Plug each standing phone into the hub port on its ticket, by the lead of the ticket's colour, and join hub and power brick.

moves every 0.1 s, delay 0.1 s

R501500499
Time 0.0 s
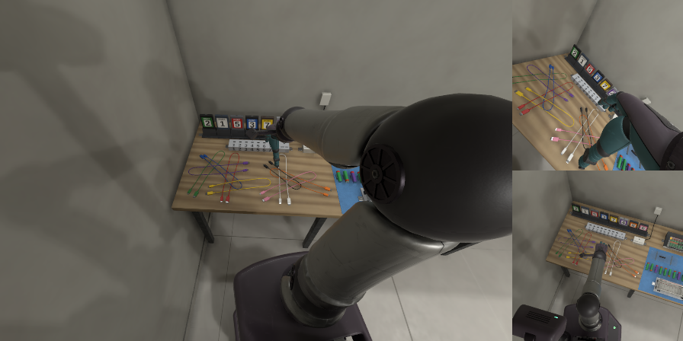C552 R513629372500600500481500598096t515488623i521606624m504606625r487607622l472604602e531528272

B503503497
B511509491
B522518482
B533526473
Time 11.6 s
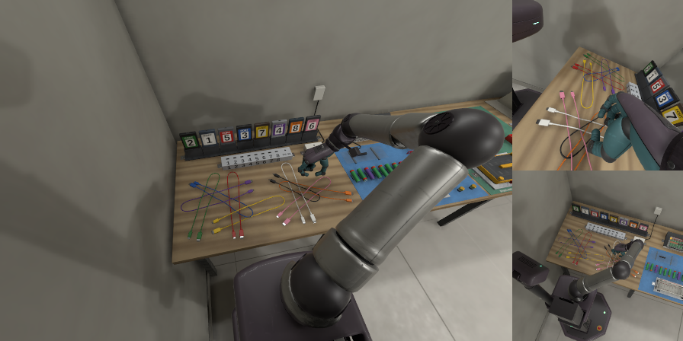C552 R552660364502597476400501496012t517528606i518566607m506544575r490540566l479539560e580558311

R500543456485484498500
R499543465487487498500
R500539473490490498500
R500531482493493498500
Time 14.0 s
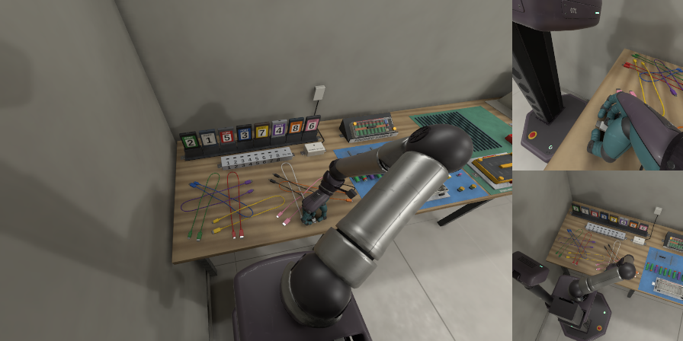C552 R556692333513591460405500470012t517528606i518566607m506544575r490540566l479539560e587573319

R494499516
R494499513
hold
R498500503
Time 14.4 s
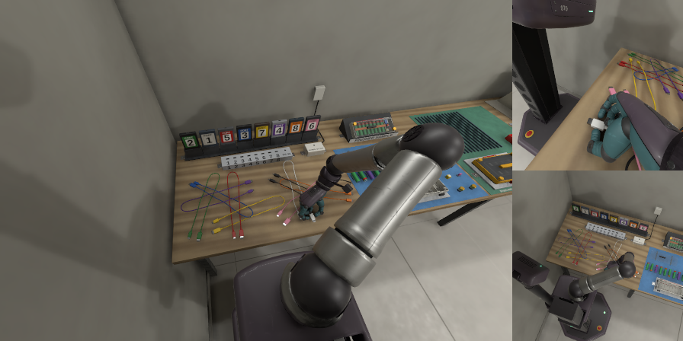C552 R554692338513591460405500470012t517528606i518566607m506544575r490540566l479539560e585574321

hold
hold
hold
hold
R499500501
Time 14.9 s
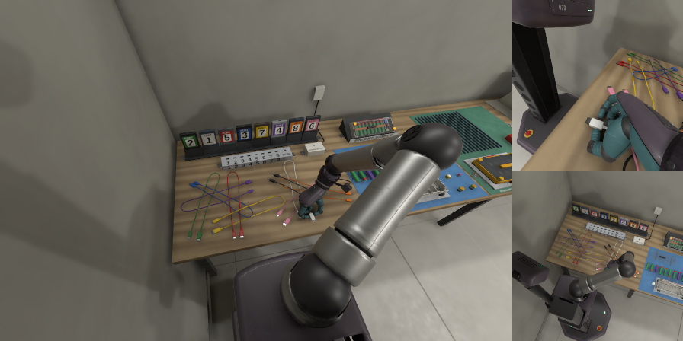C552 R554692338513591460405500470012t517528606i518566607m506544575r490540566l479539560e585575322

R499500503
R499500504
R499500504i499500501
R499499503
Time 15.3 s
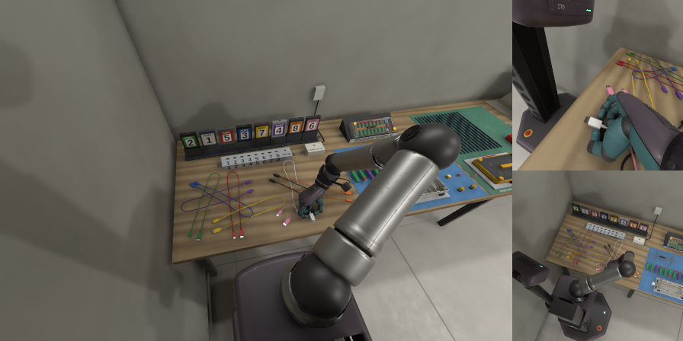C552 R554692340513591460405500470012t517528606i518566607m506544575r490540566l479539560e585575322

hold
hold
hold
hold
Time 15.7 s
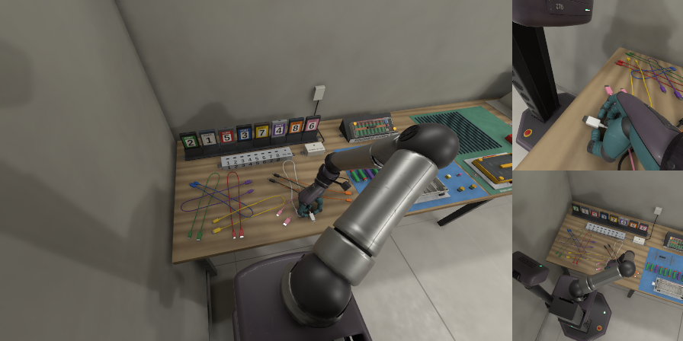C552 R554692340513591460405500470012t517528606i517566608m506544575r490540566l479539560e585575323

hold
Rt500505500i500495499
hold
Ri501495499
